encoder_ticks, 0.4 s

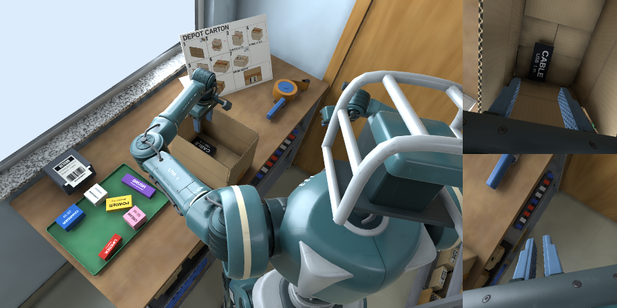R joints 66 50 -67 116 -123 90 61, 487 -208 220, 39 -2 -92, -2 -100 2, 12. L joints 74 35 -74 73 -105 92 -98, 561 228 171, 0 0 -100, -72 69 -1, 58. Torso joints 448. Base. Camera -160 312 1038, 55 -16 -82, -15 -98 9
2796,2617,1286,3369,646,3071,2739,12,2886,2444,1205,2879,859,3092,937,58,448,0,0,2048

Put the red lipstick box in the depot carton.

2797,2617,1286,3370,646,3073,2740,12,2914,2579,1247,3046,912,3172,1069,56,448,0,0,2048
